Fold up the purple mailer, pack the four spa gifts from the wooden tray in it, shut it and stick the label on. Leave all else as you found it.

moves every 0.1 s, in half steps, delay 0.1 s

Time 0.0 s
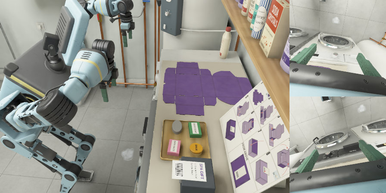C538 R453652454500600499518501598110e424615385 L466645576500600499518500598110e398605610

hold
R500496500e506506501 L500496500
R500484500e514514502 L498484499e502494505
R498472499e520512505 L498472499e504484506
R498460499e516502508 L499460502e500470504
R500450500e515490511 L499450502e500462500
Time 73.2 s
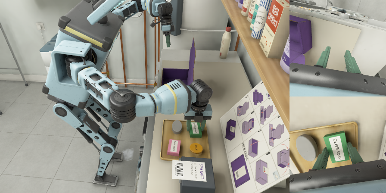C538 R548686428500600500600500497050e474629404 L528654580512597478513521597040e483610658

R500474500
R500452500e499476498
R498438501e499468498
R500454500
hold
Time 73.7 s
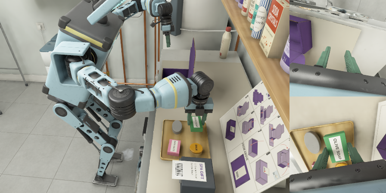C538 R548675428500600500600500497050e474624404 L528654580512597478513521597040e483610658

R501500502
hold
R497498503
R482490516
R464480533500496500500
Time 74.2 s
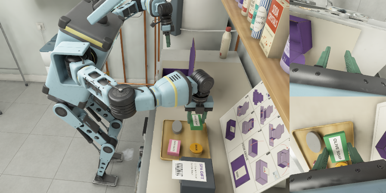C538 R547674429500600500600500497050e474623404 L528654580512597478513521597040e483610658

R443466552500478500500
R427456568500458500500
R420454576500446500500
R420456578500444500500
R431460587501446502500
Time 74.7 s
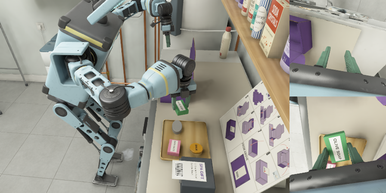C538 R529665445501600500596499528050e468621400 L528654580512597478513521597040e483610658

R450466598501446502500e528478522
R477478610501446502500
R503488619500446500500
R520498620500446500500
R527502617500446500500
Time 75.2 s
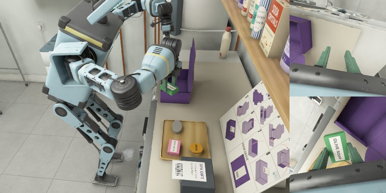C538 R522658474500600500570500571050e477617408 L528654580512597478513521597040e483610658

R529502615500446500500
R527502617500446500500e560494596
R527504617502446499500e553494600
R526510613502450499500e542496598
R523536598500462500500e533514588
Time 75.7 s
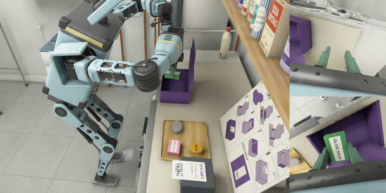C538 R529659505500600500526500596050e495616433 L528654580512597478513521597040e483611658

R519568578500476500500e523532570
R512596544
R507598515501498497500
R502584499
R499556498
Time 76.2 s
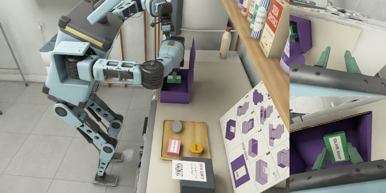C538 R532680520500600500511500599050e500625449 L528654580512597478513521597040e483610658

R499532498
R499518498500500500514
hold
hold
R500500500
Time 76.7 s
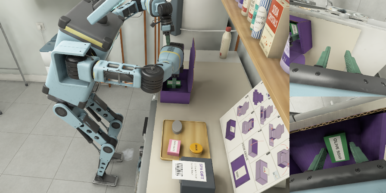C538 R532686520500600500511500599064e500629449 L528654580512597478513521597040e483610658

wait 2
R496476501
R492446501
R486414496
R481398487500502500500
R478404459500516500500
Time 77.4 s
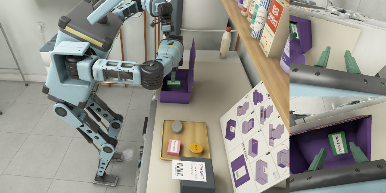C538 R530673519500600500511500599064e500624448 L528654580512597478513521597040e483610658

R476426426501532502500
R476458400501542502500
R478484387501548502500
R479498383501550502500
R479498383498550501500e440498406
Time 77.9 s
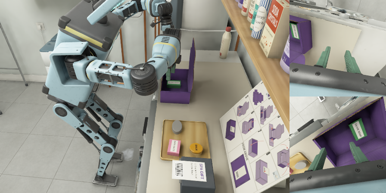C538 R525659495500600501544499590064e493617429 L528654580512597478513521597040e483610658

R479498383498550501500e434494412
R481498382500550500500
R483498382501552502500
R485502383499550503500
R492504383498550501500
